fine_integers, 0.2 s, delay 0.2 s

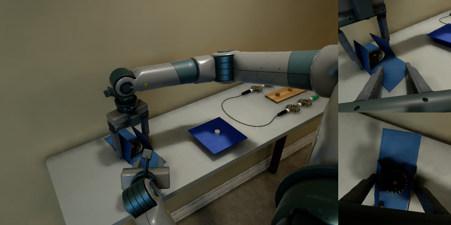R 654 -77 12, 0 0 -100, -18 -98 0, 100. L 556 -56 18, 56 -69 -45, -78 -63 0, 58. Base. Camera 109 374 640, 52 -63 -57, -78 -62 -3
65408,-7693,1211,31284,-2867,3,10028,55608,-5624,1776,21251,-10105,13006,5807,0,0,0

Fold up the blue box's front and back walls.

65385,-7708,1387,31409,-2879,14,9269,57847,-1102,4092,18483,-11935,11999,5807,-5,-18,1
